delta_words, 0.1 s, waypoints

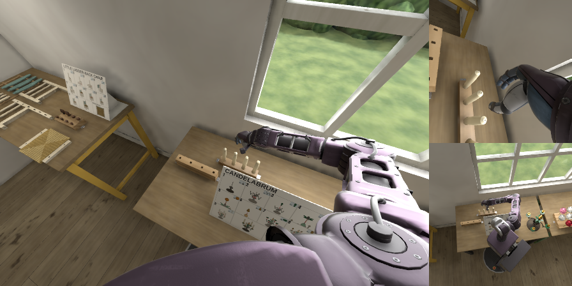R 127 617 411, 0 100 0, -40 0 92, 38, tips 12 14 104, 20 65 105, 5 65 105, -8 34 56, -18 33 50. Base. Camera 832, 0 82 57, 100 0 0

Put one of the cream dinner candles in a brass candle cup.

R left 13 down 15 near 3 cw 2 open 1t500500500i500501500m500500500r500500500l500500500 B500500500
